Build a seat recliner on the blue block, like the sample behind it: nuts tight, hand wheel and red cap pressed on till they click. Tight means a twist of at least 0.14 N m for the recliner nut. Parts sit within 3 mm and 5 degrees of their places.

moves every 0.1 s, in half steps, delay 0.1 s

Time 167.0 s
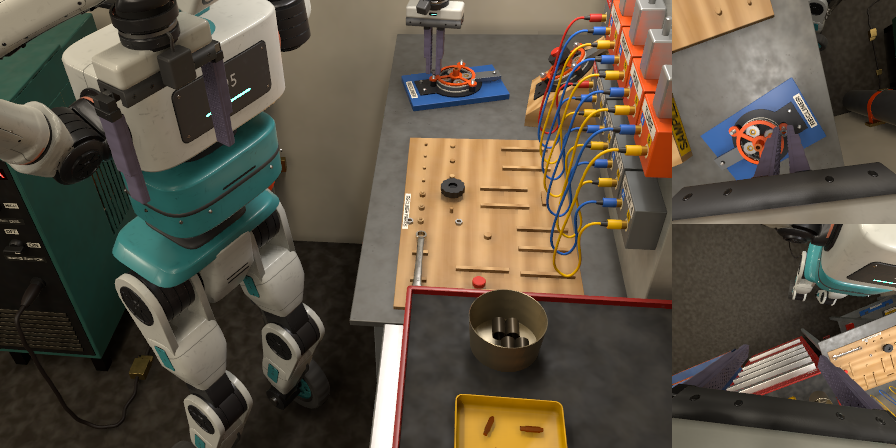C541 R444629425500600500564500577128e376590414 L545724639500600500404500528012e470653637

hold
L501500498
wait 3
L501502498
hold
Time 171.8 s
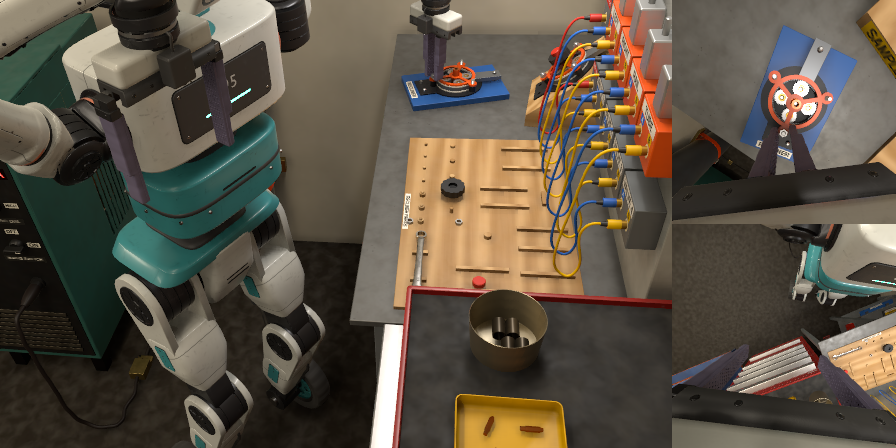C541 R444629425500600500564500577128e376590414 L546727639500600500578500437021e471650637

L499500502500386500500e500506500
L500500500500386500500
L500500500500386500500
L500500500500388500500e500502500
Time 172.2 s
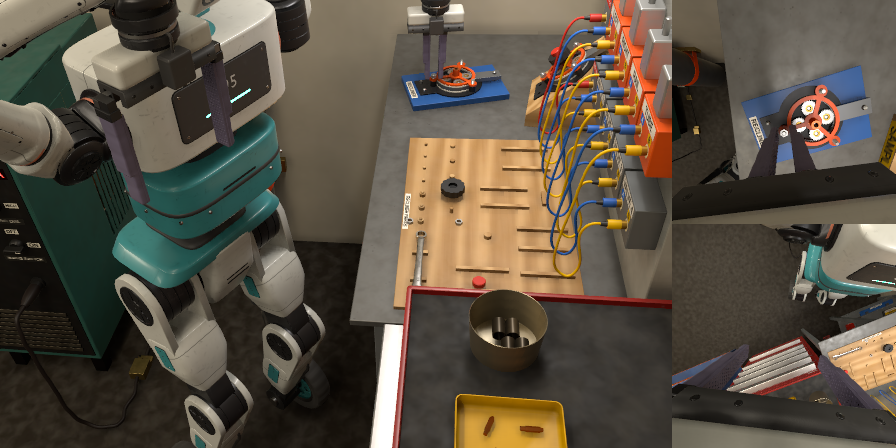C541 R444629425500600500564500577128e376591414 L545727639500600500598500519021e471650637

L500500500500388500500
L500500500500386500500e500504500
L500500500500386500500
L500498500500386500500e503506499
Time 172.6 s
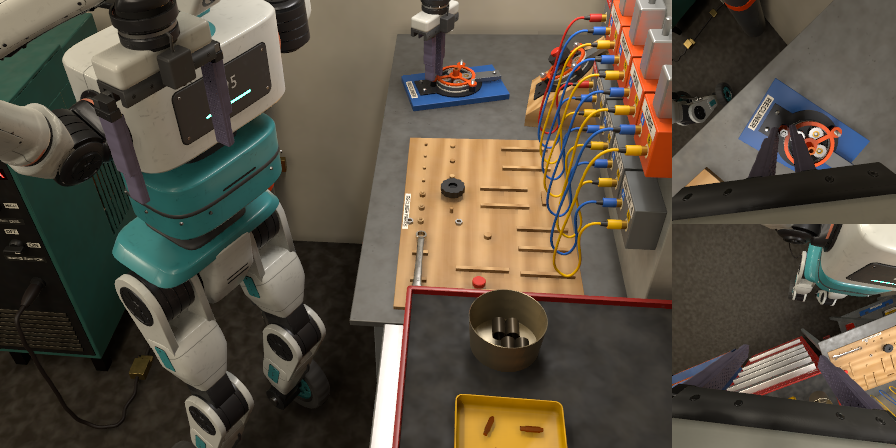C541 R444629425500600500564500577128e376591415 L545727639500600500548500587021e471651637

L500498500500388500500
L500502500500388500500
L498502499500386500500e503508499
L501500498500386500500
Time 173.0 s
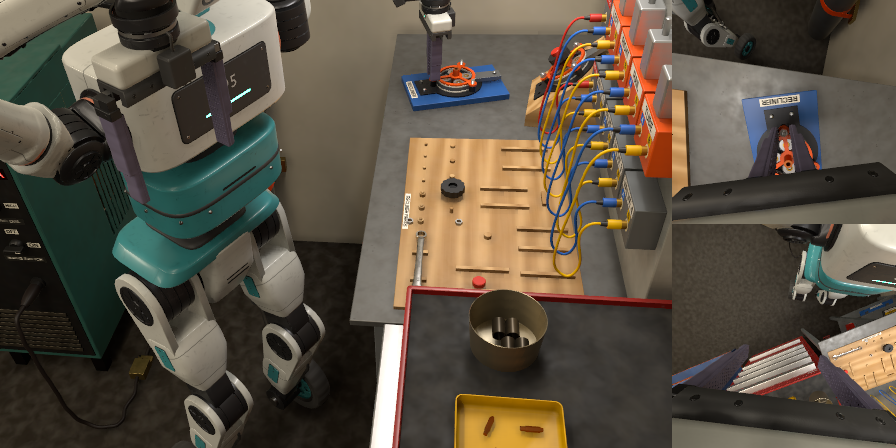C541 R444629425500600500564500577128e376591414 L545727639500600500475500597021e471651637

L500498500500388500500
L500498500500388500500e503508499
L500500500498386499500
L500500500498386499500
